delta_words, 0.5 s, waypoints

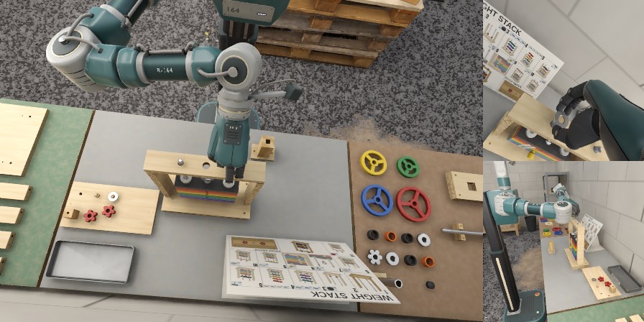R 41 557 198, 0 100 -1, -8 0 -100, 23, tips 15 29 124, 24 66 125, 6 68 125, -10 42 56, -22 42 51. Base. Camera 933, 10 93 34, 99 -10 0

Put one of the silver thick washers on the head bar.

R left 1 down 14 away 1 tipaway 0 close 15t500512497i499495499m500492498r500500500l501499501 B500500500
